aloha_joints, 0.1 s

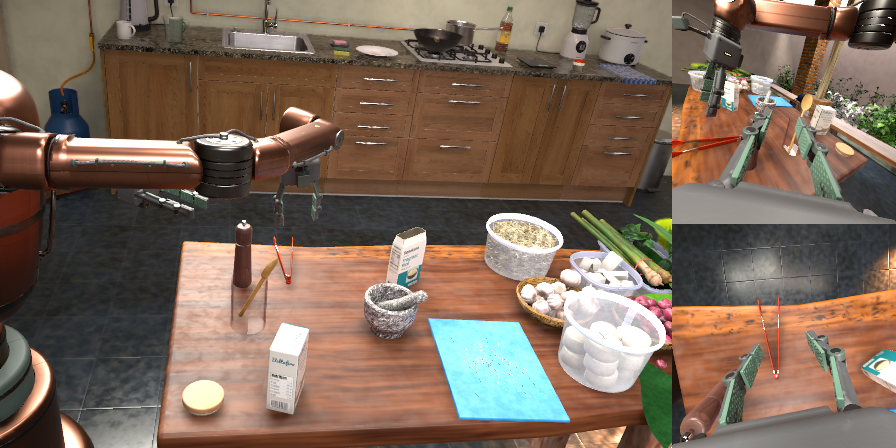R joints 86 53 -76 59 -83 71 -45, 768 -223 145, 18 15 -97, 92 -38 11, 77. L joints 28 22 -36 114 -124 29 -25, 501 -166 211, 42 -90 -7, -91 -42 -5, 44. Torso joints 285. Camera -106 -1293 873, 61 64 -47, 76 -64 10
[0.480, 0.379, -0.624, 1.986, -2.168, 0.512, -0.436, 0.32, 1.497, 0.922, -1.326, 1.033, -1.443, 1.239, -0.787, 0.56, 0.285]

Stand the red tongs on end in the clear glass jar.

[0.480, 0.379, -0.624, 1.986, -2.168, 0.512, -0.436, 0.32, 1.415, 0.885, -1.286, 1.033, -1.401, 1.125, -0.674, 0.56, 0.285]
